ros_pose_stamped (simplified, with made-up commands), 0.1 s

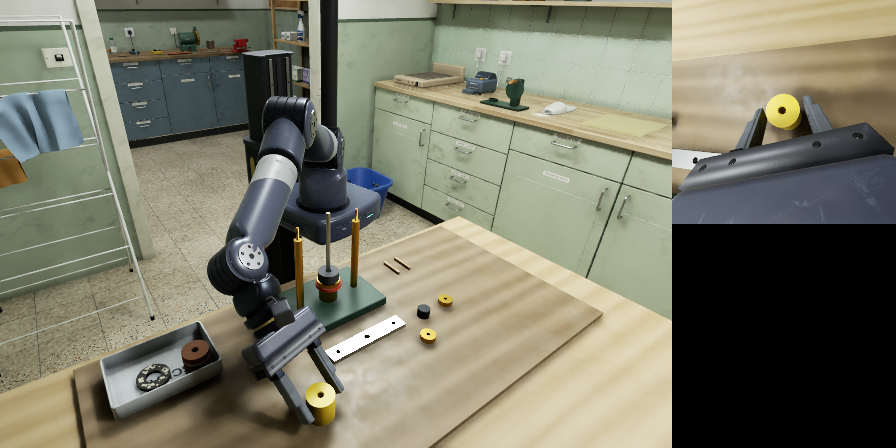R 572 -530 861, 70 4 -71, 5 -100 0, 54. Base. Camera 849 -804 1360, -59 65 -48, 73 68 1
pose: {position: {x: 0.5720, y: -0.5297, z: 0.8608}, orientation: {x: -0.924, y: -0.023, z: -0.381, w: 0.011}}
gripper: {position: 0.0543}
base: {forward: 0.0000, left: 0.0000, turn_left: 0.000}

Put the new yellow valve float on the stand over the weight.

pose: {position: {x: 0.5713, y: -0.5296, z: 0.8566}, orientation: {x: -0.924, y: -0.023, z: -0.382, w: 0.010}}
